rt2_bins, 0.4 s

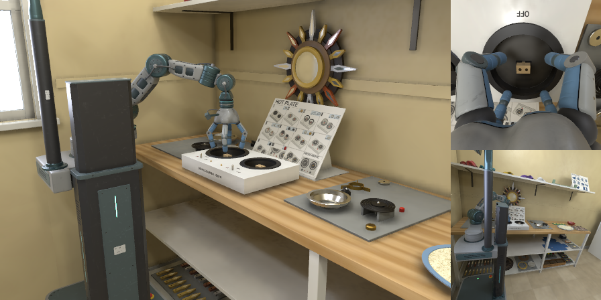R -262 -488 99, 0 0 -100, 73 -69 0, 102, tips 0 -61 157, 60 0 157, 0 60 158, -60 0 158. Base. Camera -1620 476 505, 79 -56 -25, -58 -82 -2

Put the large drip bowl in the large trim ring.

0 199 85 141 126 129 166 95 128 127 128 130 128 128 128 130 128 126 128 128 128 128 128
